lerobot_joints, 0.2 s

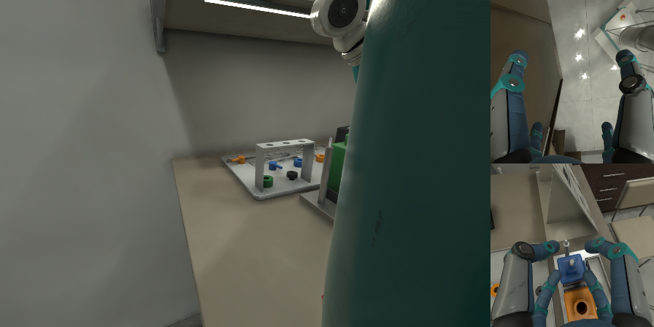R joints 43 138 -67 142 -90 102 115, 63 -583 199, -60 -48 -64, -11 84 -53, 46, tips 0 -30 123, 30 0 123, 0 30 123, -30 0 123. L joints 85 96 -58 114 -66 103 -48, 358 398 278, 0 0 -100, 0 -100 0, 126, tips 0 73 123, 73 0 123, 0 -73 123, -73 0 123. Torso joints 476. Base. Head -60 20. Camera 123 -80 219, 47 -81 -35, -86 -51 0
{"right_j1.pos": 43.5, "right_j2.pos": 138.1, "right_j3.pos": -67.1, "right_j4.pos": 141.6, "right_j5.pos": -89.8, "right_j6.pos": 101.8, "right_j7.pos": 114.5, "right_grip.pos": 37, "right_thumb_x.pos": 0.0, "right_thumb_y.pos": -30.0, "right_thumb_z.pos": 123.2, "right_index_x.pos": 29.7, "right_index_y.pos": 0.0, "right_index_z.pos": 123.1, "right_middle_x.pos": 0.0, "right_middle_y.pos": 29.6, "right_middle_z.pos": 122.8, "right_ring_x.pos": -29.6, "right_ring_y.pos": 0.0, "right_ring_z.pos": 123.0, "left_j1.pos": 84.6, "left_j2.pos": 95.9, "left_j3.pos": -58.2, "left_j4.pos": 113.8, "left_j5.pos": -66.2, "left_j6.pos": 103.0, "left_j7.pos": -48.4, "left_grip.pos": 100, "left_thumb_x.pos": 0.0, "left_thumb_y.pos": 72.7, "left_thumb_z.pos": 123.1, "left_index_x.pos": 72.8, "left_index_y.pos": 0.0, "left_index_z.pos": 123.1, "left_middle_x.pos": 0.0, "left_middle_y.pos": -72.8, "left_middle_z.pos": 123.1, "left_ring_x.pos": -72.8, "left_ring_y.pos": 0.0, "left_ring_z.pos": 123.1, "t1.pos": 475.8, "forward.pos": 0.0, "left.pos": 0.0, "turn_left.pos": 0.0, "pan.pos": -59.5, "tilt.pos": 20.5}

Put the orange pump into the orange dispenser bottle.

{"right_j1.pos": 43.4, "right_j2.pos": 138.2, "right_j3.pos": -67.2, "right_j4.pos": 141.5, "right_j5.pos": -89.9, "right_j6.pos": 101.7, "right_j7.pos": 114.5, "right_grip.pos": 37, "right_thumb_x.pos": 0.0, "right_thumb_y.pos": -30.5, "right_thumb_z.pos": 122.6, "right_index_x.pos": 30.1, "right_index_y.pos": 0.0, "right_index_z.pos": 122.7, "right_middle_x.pos": 0.0, "right_middle_y.pos": 28.9, "right_middle_z.pos": 122.7, "right_ring_x.pos": -29.6, "right_ring_y.pos": 0.0, "right_ring_z.pos": 122.9, "left_j1.pos": 84.6, "left_j2.pos": 95.9, "left_j3.pos": -58.2, "left_j4.pos": 113.9, "left_j5.pos": -66.2, "left_j6.pos": 102.9, "left_j7.pos": -48.4, "left_grip.pos": 100, "left_thumb_x.pos": 0.0, "left_thumb_y.pos": 72.7, "left_thumb_z.pos": 123.1, "left_index_x.pos": 72.8, "left_index_y.pos": 0.0, "left_index_z.pos": 123.1, "left_middle_x.pos": 0.0, "left_middle_y.pos": -72.8, "left_middle_z.pos": 123.1, "left_ring_x.pos": -72.8, "left_ring_y.pos": 0.0, "left_ring_z.pos": 123.1, "t1.pos": 475.8, "forward.pos": -0.1, "left.pos": 0.0, "turn_left.pos": 0.0, "pan.pos": -59.5, "tilt.pos": 20.5}
